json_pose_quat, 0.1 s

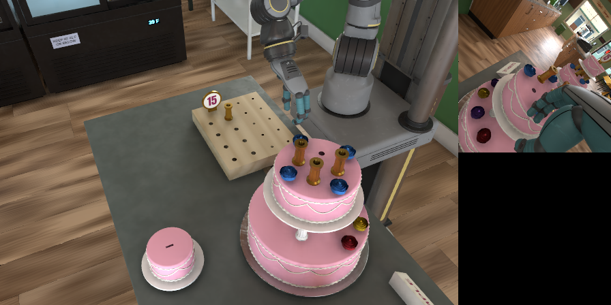R 348 162 1045, 1 0 -100, 4 100 0, 33, tips 12 17 104, 20 62 105, 5 63 105. Base. Camera 733 697 1571, -29 -65 -70, -91 42 -2
{"arm": {"position": [0.348, 0.162, 1.045], "rotation": [0.003, 0.022, 1.000, 0.001], "gripper": 0.033, "thumb": [0.012, 0.017, 0.104], "index": [0.020, 0.062, 0.105], "middle": [0.005, 0.063, 0.105]}, "base": [0.000, 0.000, 0.000]}

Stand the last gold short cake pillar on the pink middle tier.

{"arm": {"position": [0.351, 0.102, 1.018], "rotation": [-0.001, 0.084, 0.996, -0.003]}}
